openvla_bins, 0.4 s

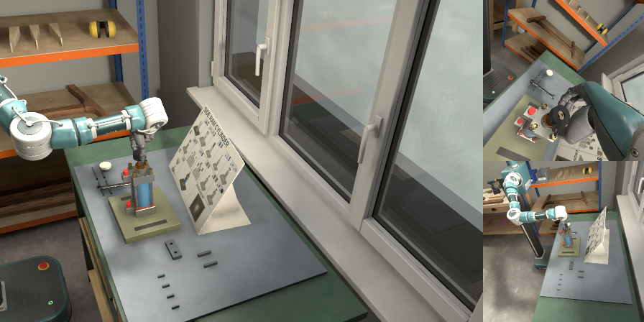R -325 -27 1556, -8 82 56, -43 -54 72, 35, tips 15 21 124, 24 71 126, 6 71 125, -10 43 56, -22 42 51. Base. Camera 1920, 6 -83 -56

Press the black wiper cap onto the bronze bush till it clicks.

128 133 131 128 128 128 53 128 128 128 128 128 128 128 128 128 128 128 128 128 128 128 128 128 128
